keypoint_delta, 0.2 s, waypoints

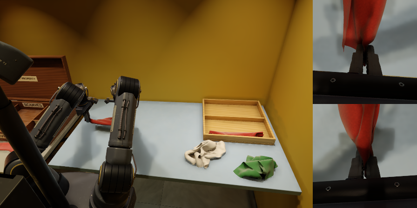R -248 770 966, 1 100 0, 17 0 98, 4. L -488 771 1005, 0 100 0, -18 0 -98, 5. Base. Camera 1634, -4 56 83, 100 7 0

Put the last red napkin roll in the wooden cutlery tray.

R527495483507499493508500502 L530495483499499494501500503 B500500500
